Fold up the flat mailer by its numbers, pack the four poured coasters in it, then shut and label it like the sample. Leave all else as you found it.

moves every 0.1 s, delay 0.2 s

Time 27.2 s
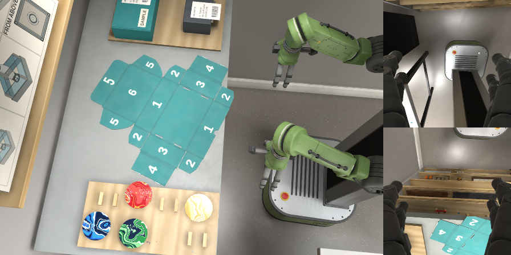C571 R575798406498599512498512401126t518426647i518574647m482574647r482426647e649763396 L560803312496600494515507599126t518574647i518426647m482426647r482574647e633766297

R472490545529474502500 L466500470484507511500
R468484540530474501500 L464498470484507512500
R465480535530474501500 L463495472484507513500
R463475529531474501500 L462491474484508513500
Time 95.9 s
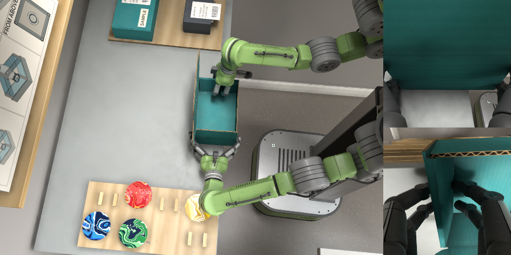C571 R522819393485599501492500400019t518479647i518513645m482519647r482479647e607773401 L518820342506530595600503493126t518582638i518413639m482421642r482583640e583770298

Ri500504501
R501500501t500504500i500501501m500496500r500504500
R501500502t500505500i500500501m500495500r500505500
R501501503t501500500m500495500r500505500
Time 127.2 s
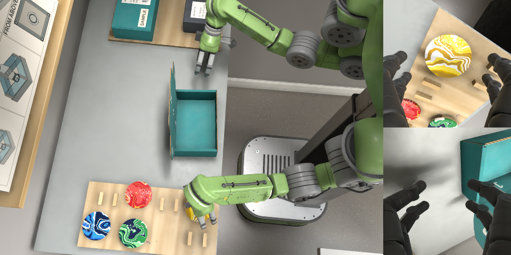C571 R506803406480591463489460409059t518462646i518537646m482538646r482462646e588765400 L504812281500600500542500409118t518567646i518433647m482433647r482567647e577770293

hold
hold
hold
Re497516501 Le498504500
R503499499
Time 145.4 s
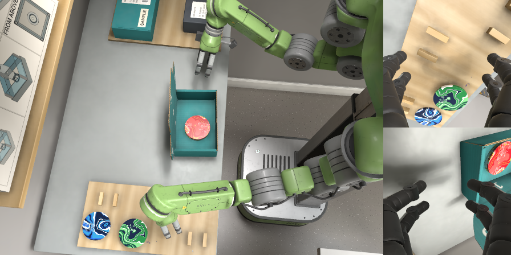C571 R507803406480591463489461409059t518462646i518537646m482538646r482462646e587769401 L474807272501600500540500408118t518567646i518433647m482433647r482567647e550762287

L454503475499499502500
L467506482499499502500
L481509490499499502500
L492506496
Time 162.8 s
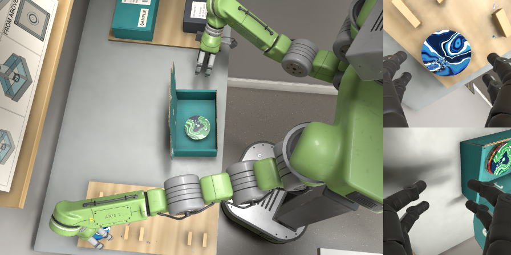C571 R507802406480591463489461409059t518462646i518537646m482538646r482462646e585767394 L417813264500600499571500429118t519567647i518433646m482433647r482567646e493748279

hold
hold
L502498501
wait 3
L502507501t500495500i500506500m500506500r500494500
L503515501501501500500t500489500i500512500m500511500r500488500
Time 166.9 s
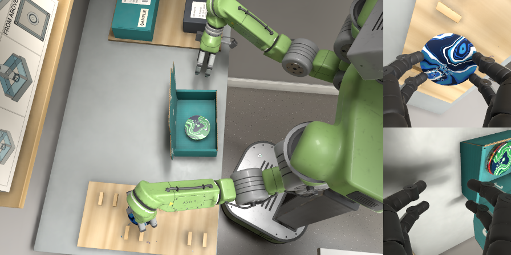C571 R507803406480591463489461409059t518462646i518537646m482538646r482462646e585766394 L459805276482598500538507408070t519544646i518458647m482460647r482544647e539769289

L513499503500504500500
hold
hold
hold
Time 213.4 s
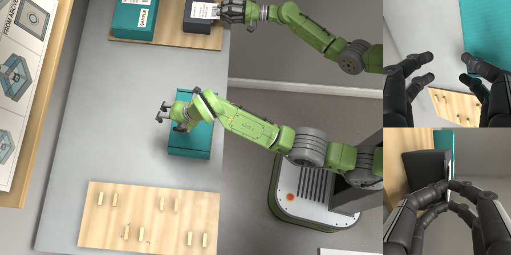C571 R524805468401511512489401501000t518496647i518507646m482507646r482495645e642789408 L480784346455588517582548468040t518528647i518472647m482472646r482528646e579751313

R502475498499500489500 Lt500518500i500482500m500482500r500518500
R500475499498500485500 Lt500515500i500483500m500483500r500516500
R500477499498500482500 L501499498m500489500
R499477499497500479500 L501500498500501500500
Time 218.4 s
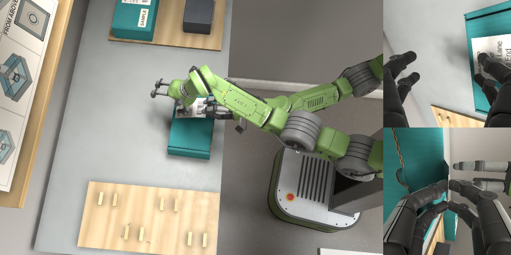C571 R510801364404524512477403503000t518497646i518508646m482506646r482495645e642787384 L478794369455588517581548467089t518552647i518447647m482447647r482553647e575750325

L501511501
L502508501
hold
L501506500t500502500
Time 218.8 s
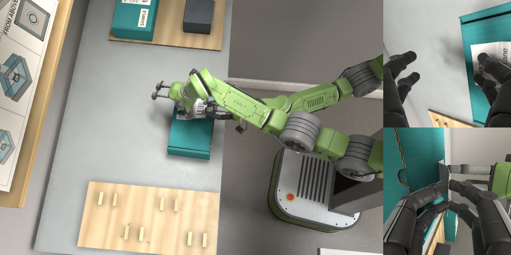C571 R510801363404524512476403503000t518497646i518508646m482506646r482495645e642787384 L478799370455587518581549468090t518552647i518447647m482447647r482553646e575752325

Lt500503499r500502500
hold
R501498500t500507496i500491496m500491496r500507497 Lr500503501
Rt500501500i500499500m500499500r500500501
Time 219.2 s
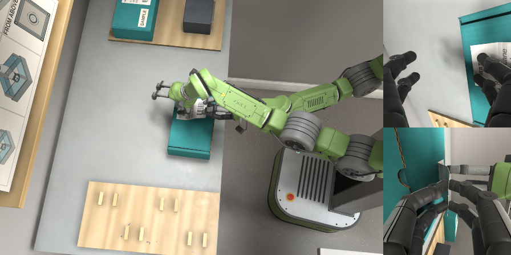C571 R510801363404524512476403503000t518496646i518507646m482506646r482495645e642787384 L478799370455588518581548467089t518552647i518447647m482447647r482552646e575752325

R501497500t500499500i500501500m500501500r500499500 Lt500503500
Rt500499500i500502500m500502500r500498500
R500498500t500498499i500502499m500502499r500498499
R500498500t500498500i500503500m500503500r500497500 Lr500504500
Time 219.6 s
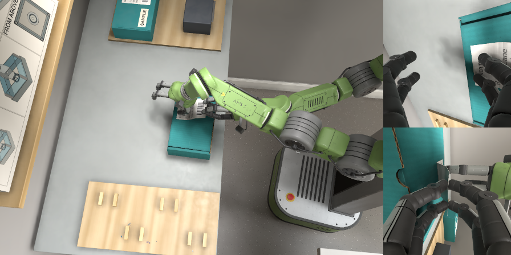C571 R510800363404524512476403503000t518495647i518509646m482508647r482494646e642787384 L478799370455588517581548467090t518553646i518447647m482447647r482552647e575752325

R500497500t500489499i500509500m500508500r500490500
R500497500t500482500i500514501m500514501r500482501
R500497500t500475499i500518501m500518501r500474500 Lr500504500
R500497500500500499500t500473498i500519500m500519500r500470499 Lt500501501
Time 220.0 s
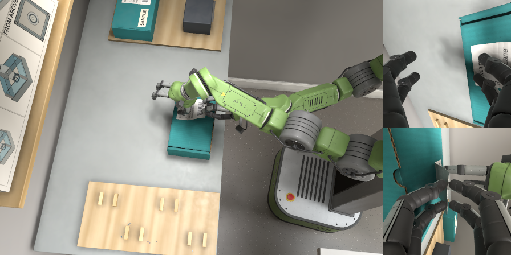C571 R510799363404524512476403503006t518491646i518512646m482511646r482490646e642786384 L478799370455588517581548467090t518553646i518447647m482447647r482552647e575752325

R500497500t500472496i500519500m500519500r500468497
R501500500t500473496i500519500m500519500r500466496 Lr500505500
R501503500t500479497i500512500m500512500r500469496
R501505500i500505500r500473497 Lt501501500
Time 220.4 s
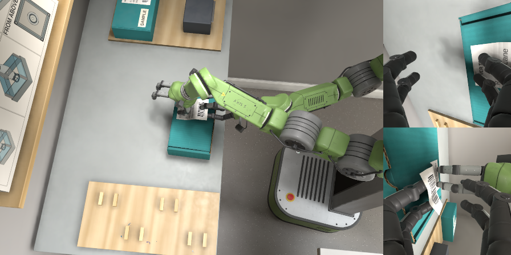C571 R509797363404524512476403503057t518460645i518533647m482532647r482466645e641786384 L478799370455588518581548467090t518553647i518447647m482447647r482552647e575752325

R502506500t501493500
R503507500t501507503i500495500m500495500r500501502
R503506500t500517504i500488499m500487499r500516501
R502505500t500523502i500481497m500480497r500525499 Lr500505499
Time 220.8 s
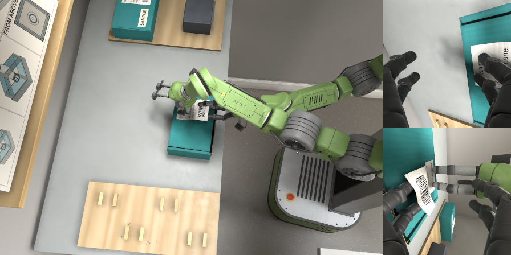C571 R509794363404524512476403503085t518444643i518544647m482544647r482451645e641785384 L478799370455588518581548467090t518553647i518447647m482447647r482553647e574752325

R501500500t500518500i500483497m500482497r500521497
Rt500499501i500509501m500510501r500493501
R501497500500501499500t500491501i500516502m500518502r500482501 Lt500501500
Rr500479502
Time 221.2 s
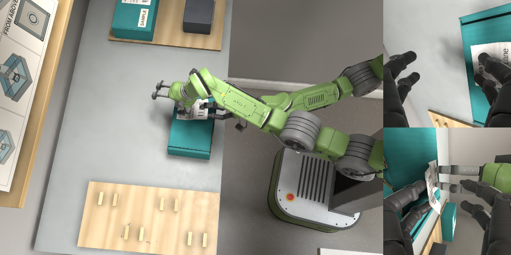C571 R509796363404525512475403503047t518465646i518528645m482526645r482471645e641785384 L478799370455588518581548467090t519553647i518447647m482447647r482553647e575752325

R500498500500500500500m500508500r500485500
Rr500490499
R500499500r500494499
Rr500496499
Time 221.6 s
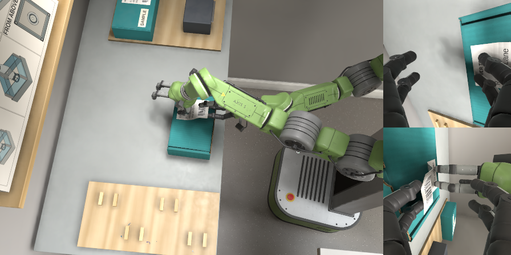C571 R509795363404526512475403503071t519456647i518543647m482543647r482453647e641785384 L478799370455588518581548467090t519553647i518447647m482447647r482553646e575752325

Rr500498499 Lr500505500
hold
Rr500499500 Lt500500499
Rr500499500
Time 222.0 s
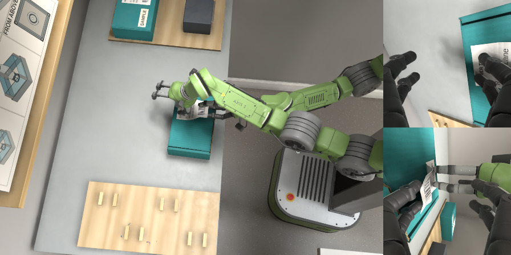C571 R509795363404526512475403503072t519456647i518543647m482544647r482452647e641785384 L478799370455588518581548467090t519553647i518447647m482447647r482553646e575752325

Rr500501500
R505499500500500499500 Lt500500501
R513497499500500498500r500501500 Lt500500501
R519496501499500496500r500501500
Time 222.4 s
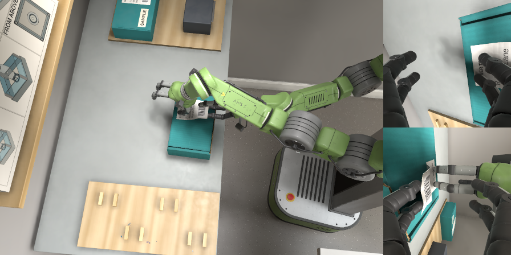C571 R509795363404526512475403503072t519456647i518543647m482544647r482453646e641785384 L478799370455588518581548467090t519553646i518447647m482447647r482553646e575752325

R525495507499500494500 L500506499
R525494519499499492500r500502500 L498506500
R519496533500498489500r500502500 L496506500r500503501
R508497538500495488500e509484508 L495506500r500502501
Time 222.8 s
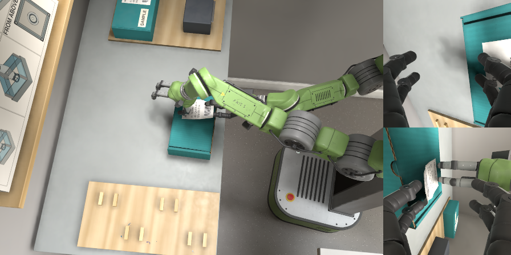C571 R516794365406531511469405504072t519456647i518543647m482544647r482454647e647784386 L477799370455588518582548467090t519553647i518447647m482447647r482555646e574751325

R497497535501490488500r500502500 L494507500r500500501e496502500
R491496530502486489500 Lr500498501
R490496527502484489500 L501508498r500495502
R488493527501484489500 L505508497r500494502
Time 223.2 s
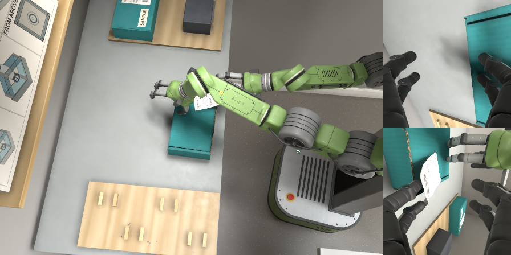C571 R521792379411546504454411500072t519456647i518544647m482544647r482456647e651778390 L476799371455588517582548467090t519553647i518447647m482447647r482559646e572749326

R488494526501484489500 L508507497r500494502
R489494525502485489500 L513507497r500496501
R490495525502485489500 L520506497501501501500
R492494523501487491500 L527505497r500503500
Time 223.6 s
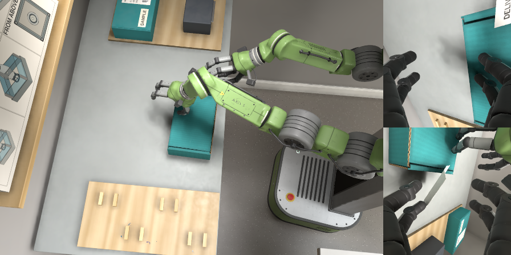C571 R516791391422560485442420485072t519456647i518544647m482544647r482457647e640773393 L477799370456588517582547467090t519553647i518447647m482447647r482552647e574751325

R495494518501490493500 L530505496t500505500r500505500
R498496510501493495500 L532505495t500506500r500507500
Rr500499500 L532505495t500507500r500508499
R500500500 L530505495t500507499r500509499
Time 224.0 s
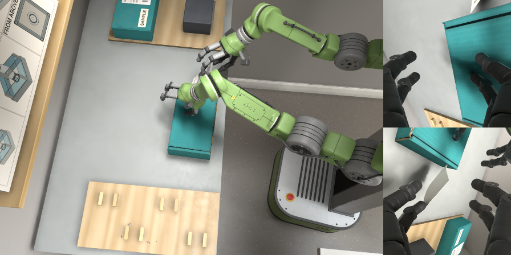C571 R512789401435570472436429471072t519456647i518544647m482544647r482457647e626766400 L486800369455587518581549467086t518549647i518447647m482447647r482547648e583759323

L527505495t500507499r500509499
L520498496t500507499r500509499
L510486498
L500475490500502500500t500502500
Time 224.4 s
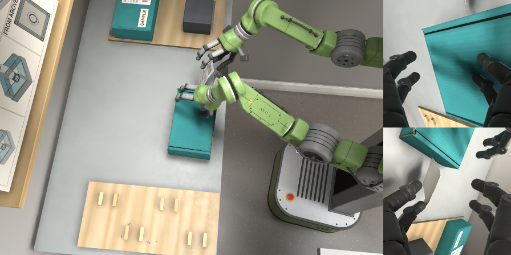C571 R512789402437572471435430469072t519456647i518544647m482544647r482456647e624764401 L499800368454587518581549467089t518552647i518447647m482447647r482550647e592765319

L495471473501506501500t500497501r500498500
L494475459501510501500r500496500
L493480450501512502500t500497500
L492485447501512502500r500497500
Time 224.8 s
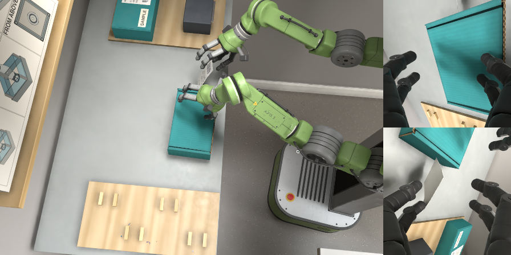C571 R512789402437572471435430470072t519456647i518544647m482544647r482456647e624764401 L500792362455587520579549464093t518556646i518447647m482447647r482557646e593763316

L491486447501512502500
L492487448501512502500
L492487449501512502500
L493488455501510501500
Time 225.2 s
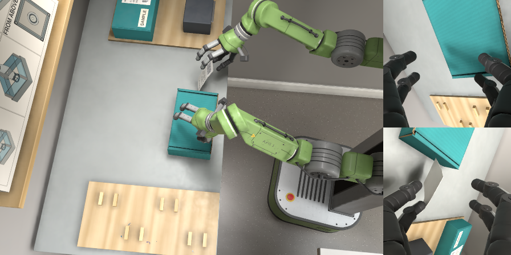C571 R512789401437572471435430469072t519456647i518544647m482544647r482456647e624764401 L496784340457585530570552451090t518553646i518447647m482447647r482553646e592762306

L495490465501508501500
L498494477500505501500
R502499500r500500499 L500497491
hold
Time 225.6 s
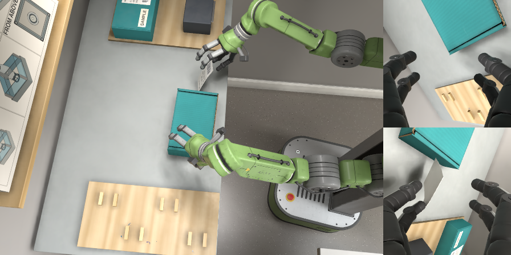C571 R512789401437572471435430469072t519456647i518544647m482544647r482456647e624764401 L493779321461584538560555442090t518553646i518447647m482447647r482553646e588759296

L501499502500500500500
hold
hold
Rr500500501
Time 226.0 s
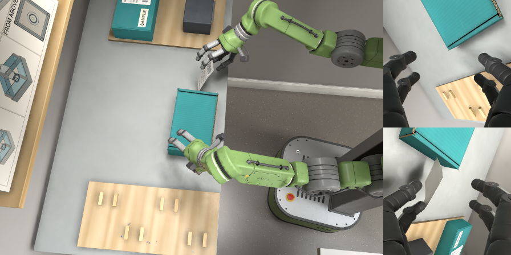C571 R512789401437572471435430469072t519456647i518544647m482544647r482456646e624764401 L493779319461584539559555441090t518553646i518447647m482447647r482553646e588758295

R501495500501501502500
R502488501502503505500
R503481501502505508500 L502499500
R503475502503507511500
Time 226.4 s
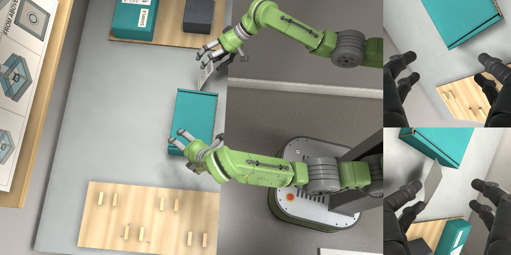C571 R512788402436571472435430469072t519456647i518544647m482544647r482456646e624764401 L492779319461584539559555441090t518553646i518447647m482447647r482553646e588758295

R503473496505509514500
R502476486506510516500
R502485476506510516500
R502496469505508514500
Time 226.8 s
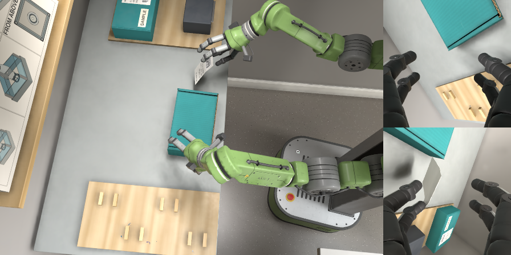C571 R512778402423561482444422472072t519456647i518544647m482544647r482456647e631767398 L493779319461584539559555441090t518553646i518447647m482447647r482553646e588758295

R501504465504507512500
R501507464504507511500
R501507464504507511500
R501506464504507512500
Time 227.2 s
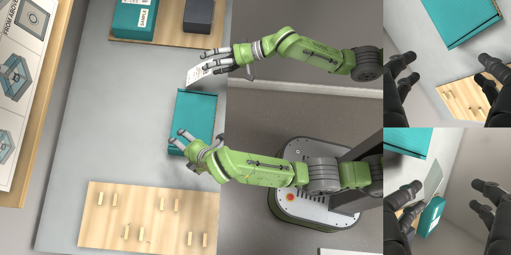C571 R512775390411545497458414472072t519456647i518544647m482544647r482456647e641774391 L493779319461584539559555441090t518553646i518447647m482447647r482553646e588758295

R501506464504506512500
R501506464504506511500
R501505467503506510500
R501504471503506509500
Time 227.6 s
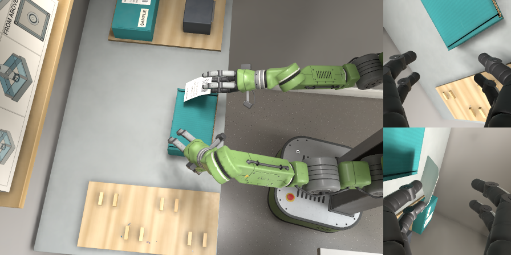C571 R512777374405529509470409470072t519456647i518544647m482544647r482456647e644779387 L493779319461584539559555441090t518553646i518447647m482447647r482553646e588758295

R501503480502504507500
R501501492
hold
R502499502 L502499501
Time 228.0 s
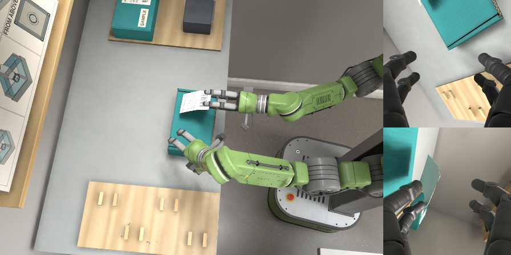C571 R512779361403516517479407469072t519456647i518544647m482544647r482456647e642783383 L493779319461584539559555441090t518553646i518447647m482447647r482553646e588758295

hold
hold
hold
R500508499500500499500 L496500509499497499500
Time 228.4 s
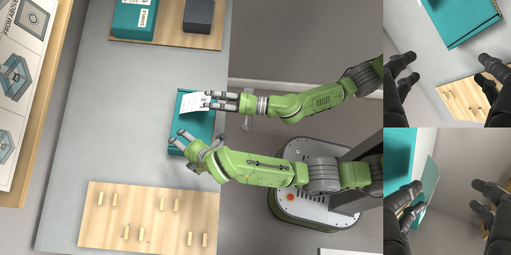C571 R512779361403515517480407469072t519456647i518544647m482544647r482456647e642783383 L493779319461584539559555441090t518553646i518447647m482447647r482553646e588758295

R499516498500500497500 L491501519499493498500
R498518499499500496500 L486503529498489498500
R499517500499500496500 L483504535498487498500
R499514501499500496500 L481504538498485497500
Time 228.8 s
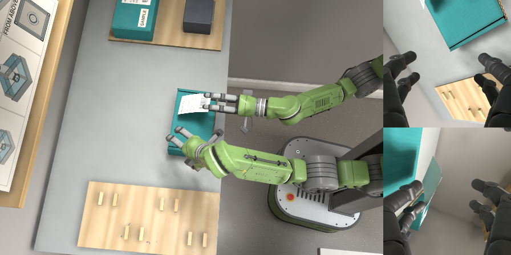C571 R512783360403517517478408469072t519456647i518544647m482544647r482456647e641784383 L490779322461585536563553443090t518553646i518447647m482447647r482553646e586757297

R500511501500500497500 L481503540498485497500
R500510501500500497500 L483504541498485498500
R500509500500500497500 L487505541498485498500
L492507543498486498500
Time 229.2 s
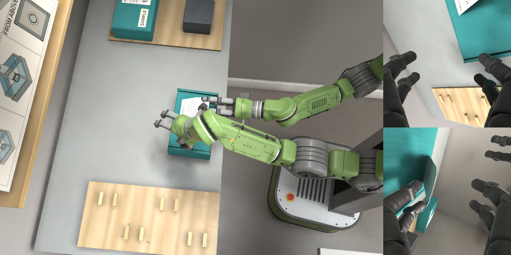C571 R511790360404523517473409469072t519456647i518544647m482544647r482456647e640784382 L482782338459588525576548456090t518553646i518447647m482447647r482553646e579752307

R501501500 L497509545499487499500
L501511544500488500500
L504512540500490500500
L504516525500494500500
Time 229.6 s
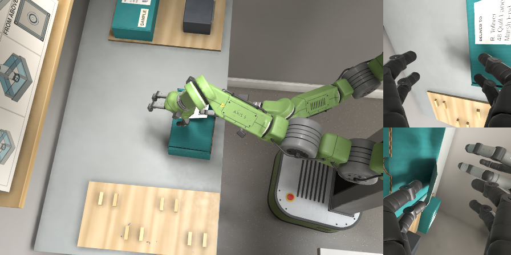C571 R510792360405525517470410469072t519456647i518544647m482544647r482456647e640784382 L477786356458590514585544472090t518553646i518447647m482447647r482553646e574746320

L503517510500497500500
L502511502
hold
L501500499
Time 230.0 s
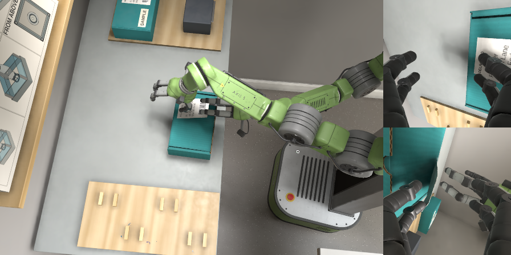C571 R510792361405525517470410470072t519456647i518544647m482544647r482456647e640784382 L478792368457590509588543481090t518553646i518447647m482447647r482553646e573745327

hold
Rr500501499 L501500500
L501506500
L501513499
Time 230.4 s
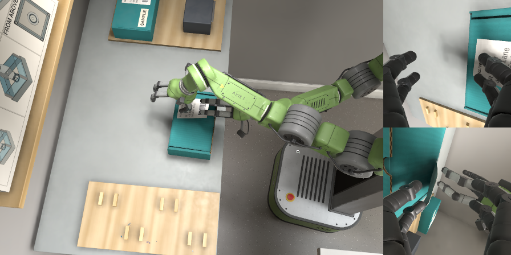C571 R510792360405525517470410469072t519456647i518544647m482544647r482456647e640784382 L478793368457590509588544481090t518553646i518447647m482447647r482553646e573745327

L502514499
L502511500
Rr500499501 L502509500
L502508500
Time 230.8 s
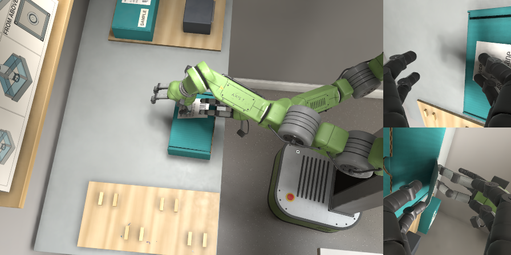C571 R510792360405525517470410469072t519456647i518544647m482544647r482457646e640784382 L477798368457590509588544481090t518553646i518447647m482447647r482553646e573747327

L505508499499500497500
L508508499499500495500
R499500501 L508509499499500494500r500503501
R498500501 L509510498498500493500
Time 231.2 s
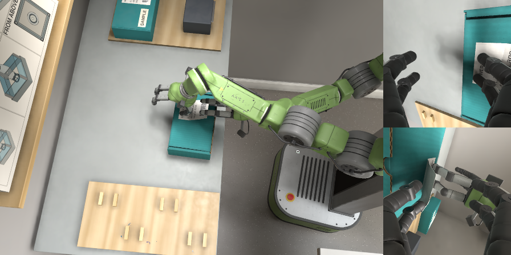C571 R510792360405525517471409469072t519456647i518544647m482544647r482455647e640784382 L478800368459591508589542481088t518551646i518447647m482447647r482551646e573747327

R498499500 L510510498498500493500t500505501r500507500
R498499500 L510510498498500493500r500510500
L508510499t500507501r500512500
Lt500509500r500512499
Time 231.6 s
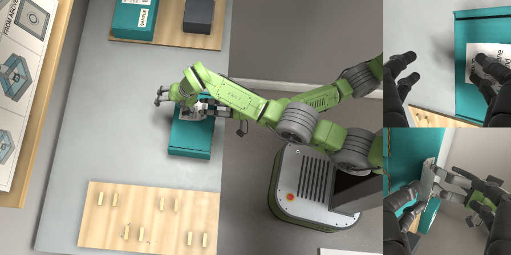C571 R509792360405525517470410469072t519456647i518544647m482544647r482456647e639784382 L481802367468594507592533480086t518548646i518447647m482447647r482546647e570743328

Lt500510499r500513499
Lt500510499r500514499
Lt500510499r500514499
L501509499t501509499
